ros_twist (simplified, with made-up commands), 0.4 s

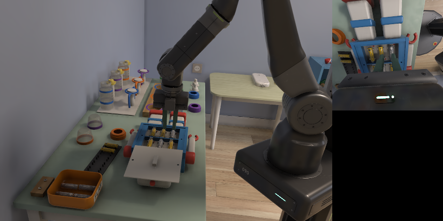R 294 -319 104, 0 0 -100, -78 62 0, 21. Base. Camera 776 386 585, -49 -75 -45, -85 53 4

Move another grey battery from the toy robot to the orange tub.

twist: {linear: {x: -0.016, y: 0.014, z: -0.003}, angular: {x: 0.00, y: 0.00, z: 0.00}}
gripper: {position: 0.021}
cmd_vel: {linear: {x: 0.000, y: 0.000}, angular: {z: 0.000}}
